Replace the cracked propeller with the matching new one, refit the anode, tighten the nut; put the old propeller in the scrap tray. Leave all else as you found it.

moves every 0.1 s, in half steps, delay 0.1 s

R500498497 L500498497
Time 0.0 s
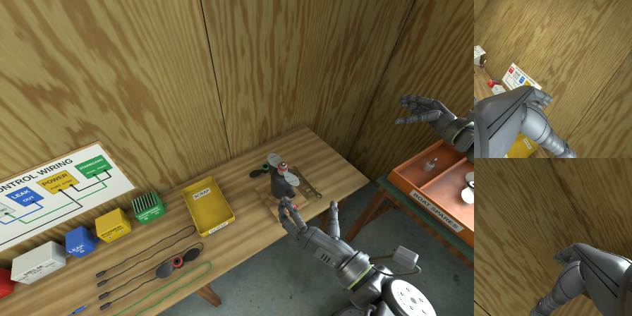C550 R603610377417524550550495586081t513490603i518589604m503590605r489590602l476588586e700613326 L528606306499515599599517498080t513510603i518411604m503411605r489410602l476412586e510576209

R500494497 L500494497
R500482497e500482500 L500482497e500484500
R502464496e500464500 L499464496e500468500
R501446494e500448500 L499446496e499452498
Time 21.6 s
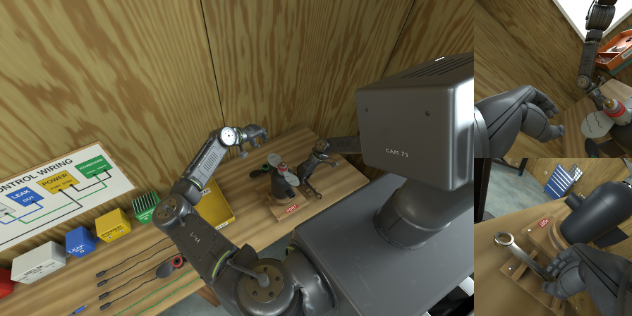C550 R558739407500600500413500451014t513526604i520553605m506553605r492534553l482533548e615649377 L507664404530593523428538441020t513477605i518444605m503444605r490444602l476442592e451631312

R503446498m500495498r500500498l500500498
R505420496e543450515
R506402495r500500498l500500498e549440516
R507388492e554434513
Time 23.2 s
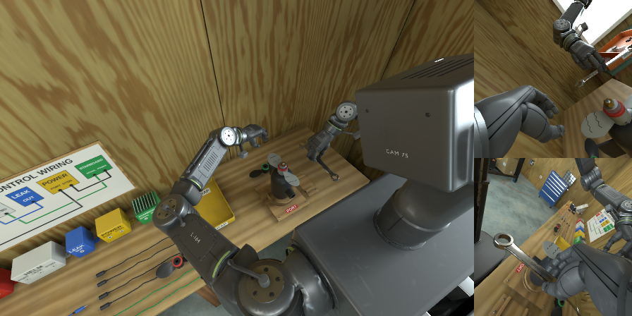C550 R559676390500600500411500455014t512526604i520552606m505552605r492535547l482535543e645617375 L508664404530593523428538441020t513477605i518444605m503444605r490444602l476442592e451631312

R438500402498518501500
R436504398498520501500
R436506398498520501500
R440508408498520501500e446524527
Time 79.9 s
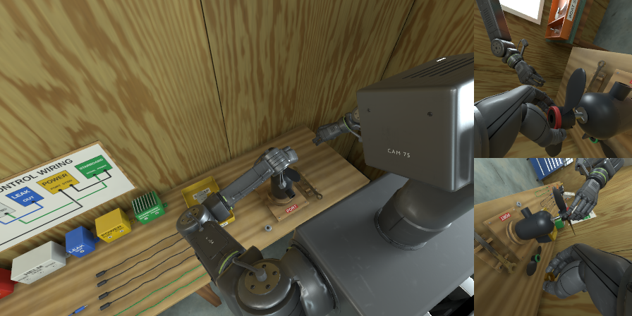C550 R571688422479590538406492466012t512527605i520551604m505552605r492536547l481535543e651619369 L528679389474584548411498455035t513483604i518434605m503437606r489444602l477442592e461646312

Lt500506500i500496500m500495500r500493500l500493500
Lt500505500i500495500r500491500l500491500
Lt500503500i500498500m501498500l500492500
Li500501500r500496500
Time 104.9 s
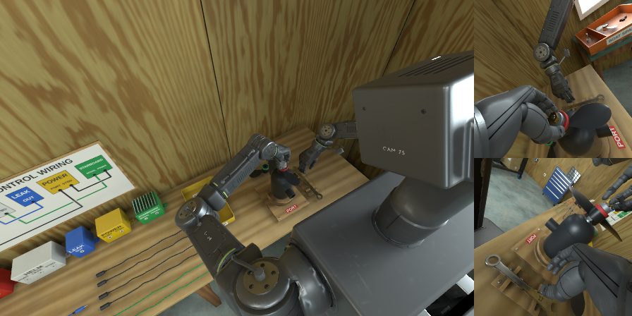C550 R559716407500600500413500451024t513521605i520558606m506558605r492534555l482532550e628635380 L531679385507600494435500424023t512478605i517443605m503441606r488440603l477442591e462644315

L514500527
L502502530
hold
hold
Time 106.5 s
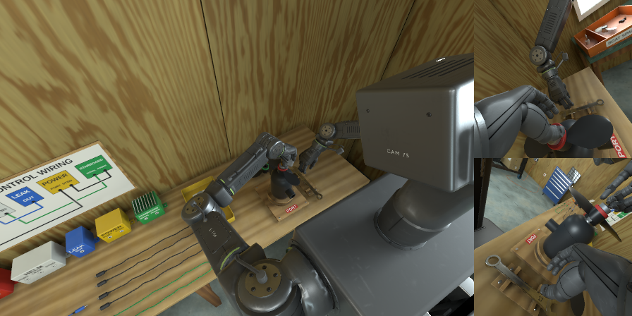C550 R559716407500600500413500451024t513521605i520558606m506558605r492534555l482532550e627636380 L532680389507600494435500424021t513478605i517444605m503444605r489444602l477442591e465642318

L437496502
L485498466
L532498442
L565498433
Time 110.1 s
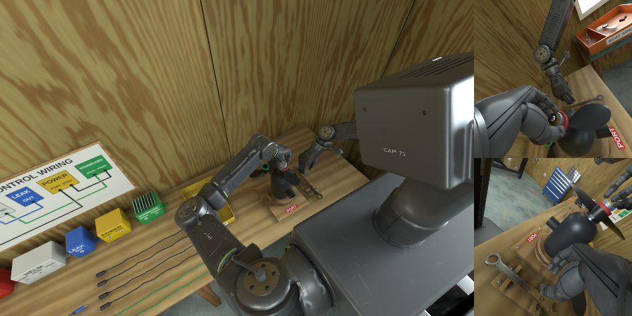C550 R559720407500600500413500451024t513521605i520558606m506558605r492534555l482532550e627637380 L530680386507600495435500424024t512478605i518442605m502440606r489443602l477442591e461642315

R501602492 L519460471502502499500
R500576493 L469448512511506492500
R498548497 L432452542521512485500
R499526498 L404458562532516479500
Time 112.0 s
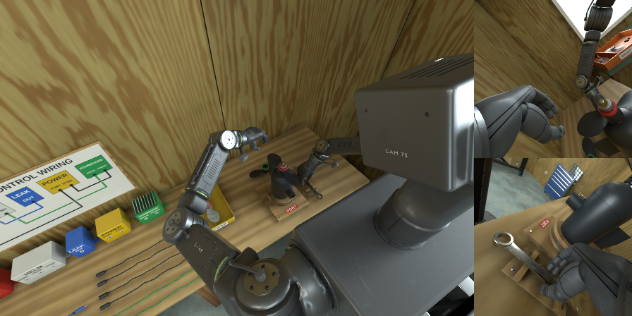C550 R559739406500600500413500451024t513521605i520558606m506558605r492534555l482532550e616649376 L507664401529593523428537441021t512478605i518444605m503444605r489444602l477442591e454642308

Ri500494500
Rt500500499i500493499m500495500
Ri500498499m500495500
Rt500504499i500498499m499500500
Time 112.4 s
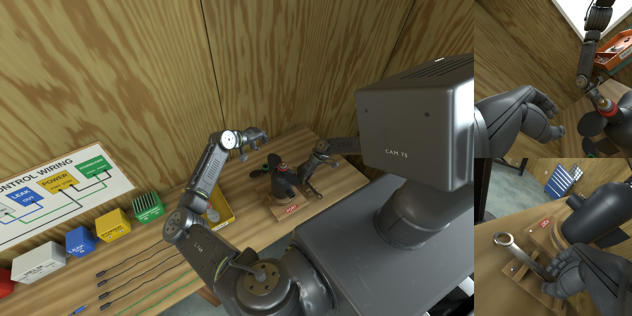C550 R559739406500600500413500451016t513524605i520551606m506552605r492534555l482532550e616649376 L507664401529593523428537441021t512478605i518444605m503444605r489444602l477442591e454642308

Rt501511498i499497499m499500499r500500499l500501499
Rt501514497i499496499m500499498r500500497l500500498
R499496498m500497499
R499490498t501509498i499494499m500496499l501500498e499490506
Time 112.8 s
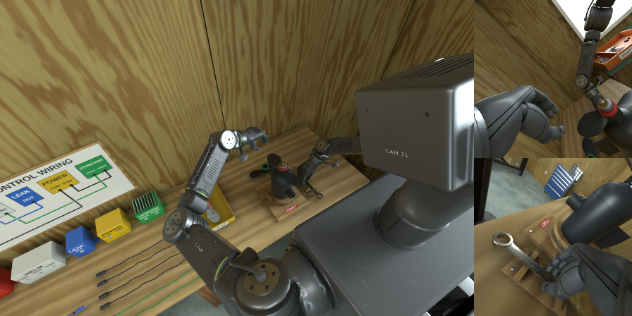C550 R559739406500600500413500451014t512526604i520552606m505553605r492534554l482533549e616649376 L508664401529593523428537441021t512478605i518444605m503444605r489444602l477442591e454642308

R500480497i499494498r500500498l501500498
R503464498m500495498r500500498
R503448498r500500498l500500498
R503424498
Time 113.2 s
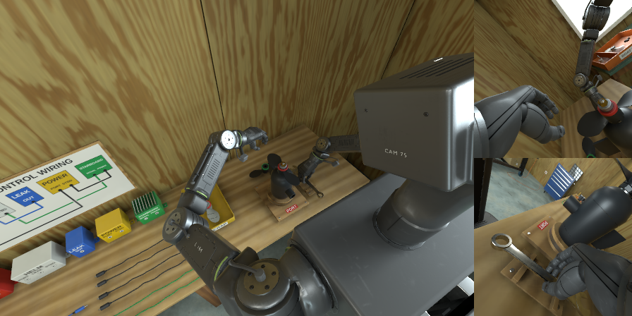C550 R559735406500600500413500451014t512526605i520552605m505553605r492534551l483533547e618647377 L507664401529593523428537441021t512478605i518444605m503444605r489444602l477442591e454642308

R504404495t501510497r500500498l500500498
R507390492e551438512
R507386490e550436508
R509382486r499501498l500501499e550436503
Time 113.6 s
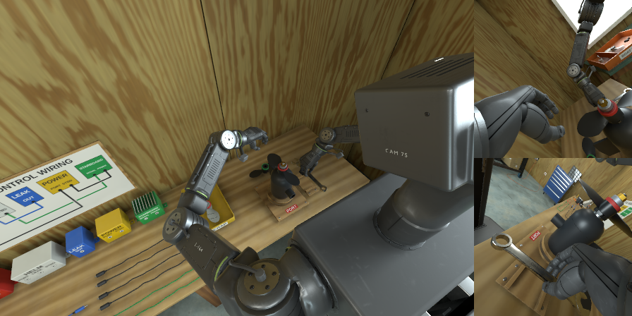C550 R560719406500600500413501451014t512526605i520552605m506553605r492533549l483533545e626639379 L507664401529593523428537441021t512478605i518444605m503444605r489444602l477442591e454642308

R509380481e549438499
R509376476
R512374472
R511378467 L499498496
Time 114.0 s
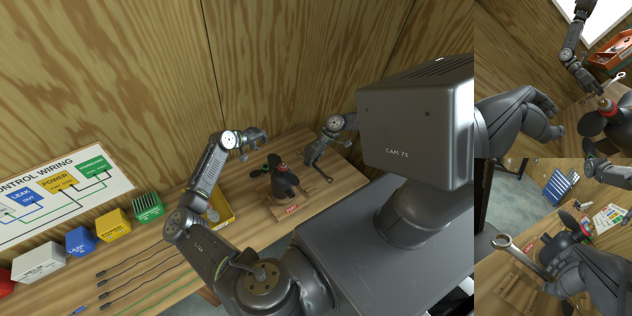C550 R562699403500600501413501451014t512526605i520552605m506553605r491534548l482534544e636627379 L508665401529593523428537441021t512478605i518444605m503444605r489444602l477442591e454642308

R510386466498498501500t502510497r500501499l500501499
R504404462498492501500
R500424460498486501500
R497448455499474498500
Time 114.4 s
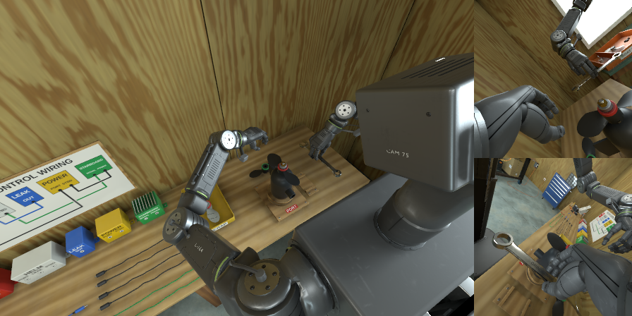C550 R563680397500600501414500449014t513526604i520552605m506553605r492535547l482535543e644619375 L508664401529593523428537441021t512478605i518444605m503444605r489444602l477442591e454642308

R492468452500464500500
R489486448500458500500
R487498445498456501500
R486504443497456500500e470506520
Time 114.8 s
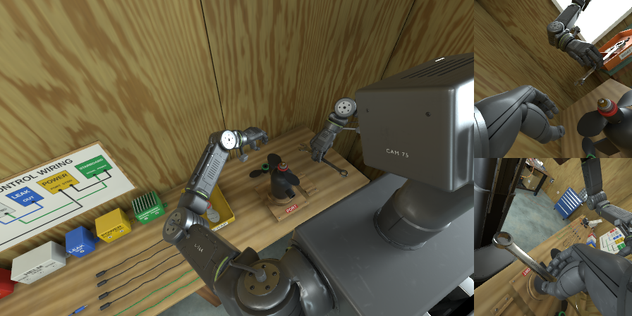C550 R562675388500600501429500430014t513526604i520552605m506553605r492535547l482535543e643618376 L507665401529593523428537441021t512478605i518444605m503444605r489444602l477442591e454642308

R486506443499456498500
R483508450500460500500
R479512458500464500500
R471516474500476500500
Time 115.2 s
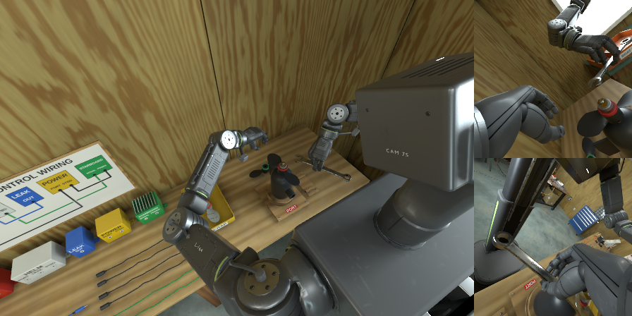C550 R560677381500600500446500416014t513526604i520552605m506553605r492535547l482535543e639619379 L507664401529593523428537441021t512478605i518444605m503444605r489444602l477442591e454642308

R466520488
R475516496
R486508498
hold
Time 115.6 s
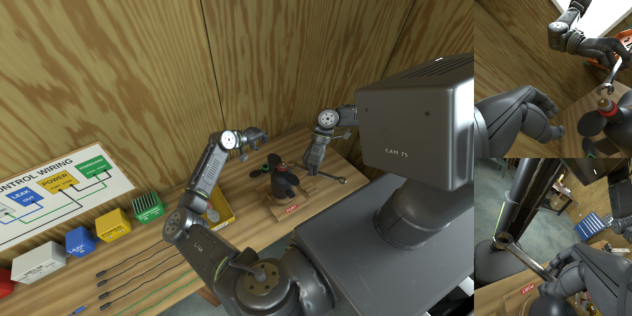C550 R554680379500600500453500412014t513526604i520552605m506553605r492535547l482535543e633622382 L507665401529593523428537441021t512478605i518444605m503444605r489444602l477442591e454642308

hold
hold
R492498499498502501500
R484500499496504501500t500509498i500495499r500501500
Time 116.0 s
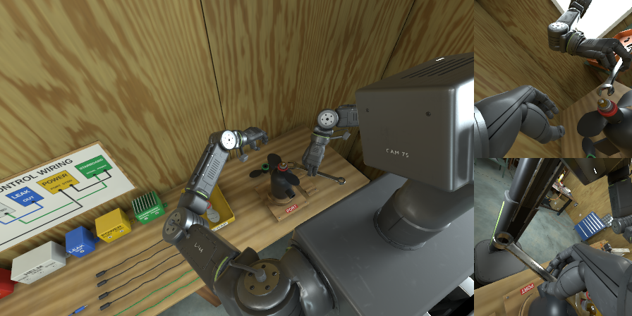C550 R555680379500600500452500412014t513526604i520552605m506553605r492535547l482535543e633622382 L508664401529593523428537441021t512478605i518444605m503444605r489444602l477442591e454642308

R480502500
R480500500
R481500501498502501500
R483498500
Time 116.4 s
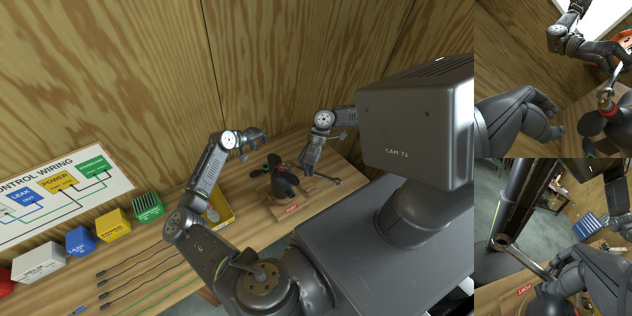C550 R551681379500600498451498413014t512526605i520552606m506552605r492536547l482535543e631623383 L507665401529593523428537441021t512478605i518444605m503444605r489444602l477442591e454642308

R486498501
R486498501
R490498500
hold
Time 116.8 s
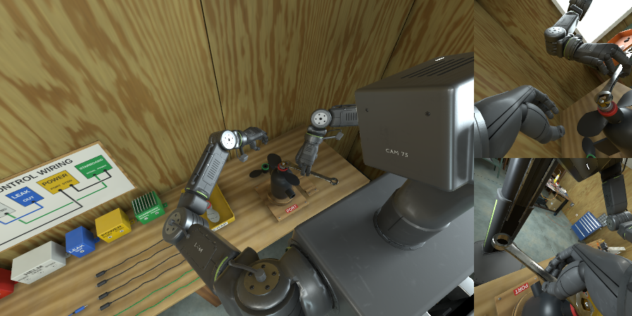C550 R549681380499600497450497413014t512526605i520552606m506552605r492536547l482535543e628624383 L507664401529593523428537441021t512478605i518444605m503444605r489444602l477442591e454642308

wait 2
R494498499t502517494i498492497m499493497l500500501
R489500498502502499500t503525490i498487495m499489495r500500501
R487500492502508499500t503527489i498486495m499488494
R488500487500518500500r500500499
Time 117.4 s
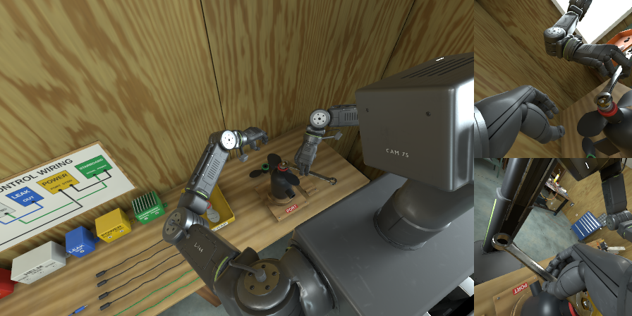C550 R548681380499600497450497413013t513527604i520552606m505552605r492536547l482535543e627624384 L508664401529593523428537441021t512478605i518444605m503444605r489444602l477442591e454642308

R489498481500524500500i497486495m499488494r500500499l500500499
R490498480500526500500t503527488
R489498478500526500500
R487498479500528500500
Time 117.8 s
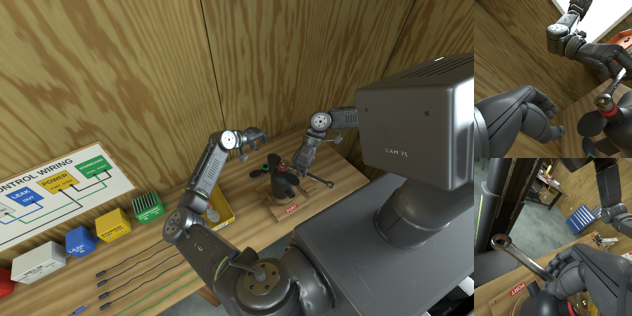C550 R546681378499600498440498420013t512526605i521551606m505551604r492536547l481535543e628624383 L508664401529593523428537441021t512478605i518444605m503444605r489444602l477442591e454642308

R486498481500528500500
R483498480501528502500e506496498
R483498480501526502500e504494499
R481498481500526500500
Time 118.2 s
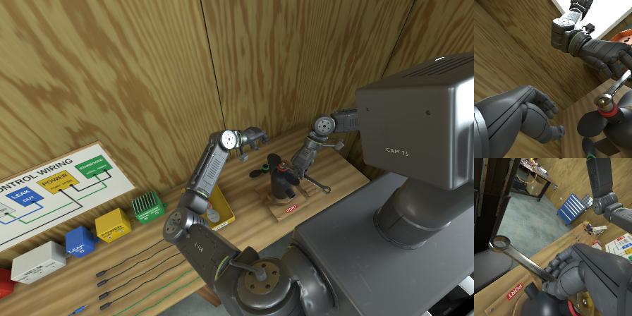C550 R544681375499600498426498432013t512525605i520550605m504551604r492536547l481535543e631624382 L508665401529593523428537441021t512478605i518444605m503444605r489444602l477442591e454642308

R481498481500528500500
R480498483498528501500t505529488m500490496
R480498483500528503500
R478498484501526502500
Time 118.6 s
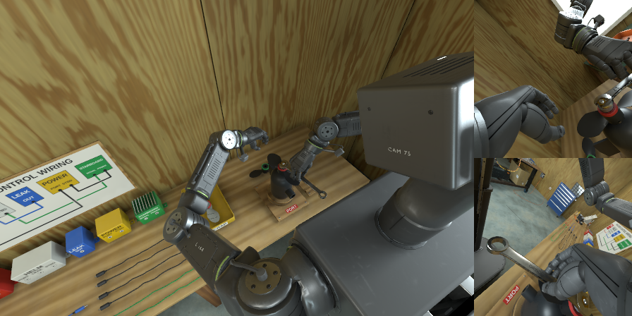C550 R541681373499600498417498444013t511524605i520549605m504550604r492536547l481535543e632624382 L508664401529593523428537441021t512478605i518444605m503444605r489444602l477442591e454642308

R482498486500518500500
hold
hold
hold
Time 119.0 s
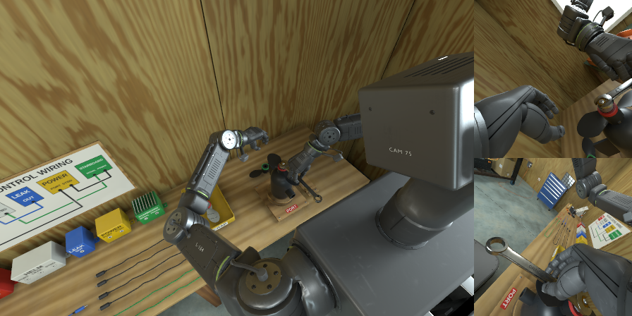C550 R539681372498600498411498454013t512524605i520548605m505550604r492536547l481535543e632624382 L508664401529593523428537441021t512478605i518444605m503444605r489444602l477442591e454642308

hold
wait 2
R491498494501504502500
R490500493501508502500
R490500493
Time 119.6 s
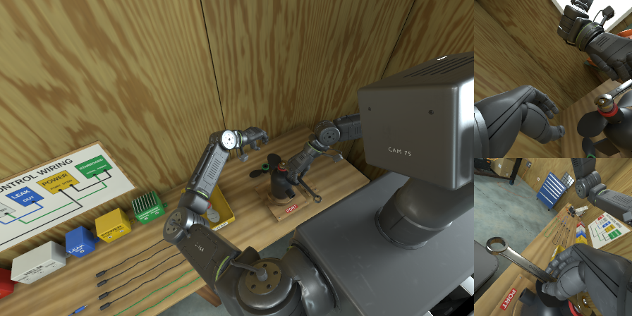C550 R539681372498600498411498455013t512524605i520548605m505550604r492536547l481535543e632624382 L508664401529593523428537441021t512478605i518444605m503444605r489444602l477442591e454642308

R491498494500504500500
hold
Rt506530487i498491496m500492496
hold
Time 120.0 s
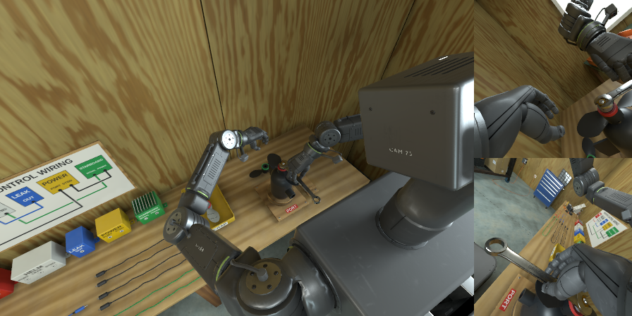C550 R539682371498600498409498458013t512524605i520548605m505550604r492536547l481535543e632624382 L508664401529593523428537441021t512478605i518444605m503444605r489444602l477442591e454642308

hold
R490498493500502500500
R490500493500504500500
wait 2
R490498493501502502500
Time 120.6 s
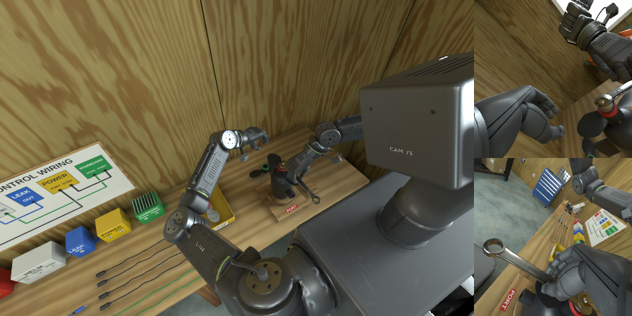C550 R539682371498600498409498459013t512523605i520547604m505549604r492536547l481535543e631624382 L508664401529593523428537441021t512478605i518444605m503444605r489444602l477442591e454642308

hold
hold
hold
hold
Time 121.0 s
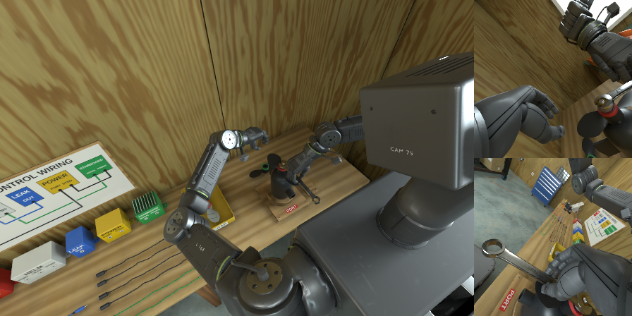C550 R538682371498600499408498460013t512522605i520547604m505549604r492536547l481535543e631624382 L508664401529593523428537441021t512478605i518444605m503444605r489444602l477442591e454642308

hold
R492498493500498500500t507532486i498493497m500494497
R498498497500490500500
R502498499500482500500
R507498502500478500500
R508498504500478500500
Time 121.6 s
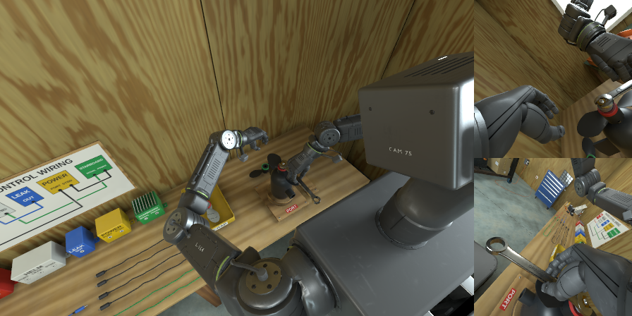C550 R539682372498600498412498453013t513525604i519549605m506550604r492536547l481535543e631624382 L507665401529593523428537441021t512478605i518444605m503444605r489444602l477442591e454642308

R507496502500484500500
R506494501i498487495m499490495
hold
hold
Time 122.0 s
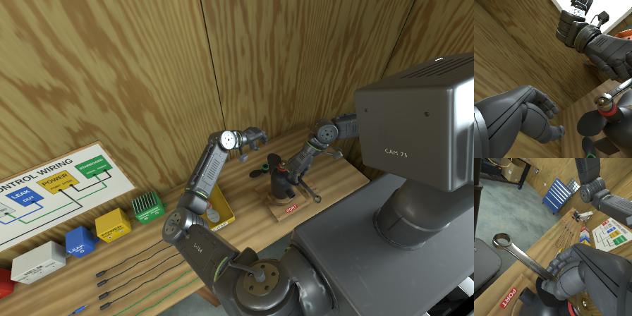C550 R540681372498600498415498447012t514527604i519552605m507552605r492536547l481535543e631624382 L507664401529593523428537441021t512478605i518444605m503444605r489444602l477442591e454642308

Rt503527488m498489495
hold
hold
R502498493t504525489i499487495
R506498491t503522491i499488496m500491496
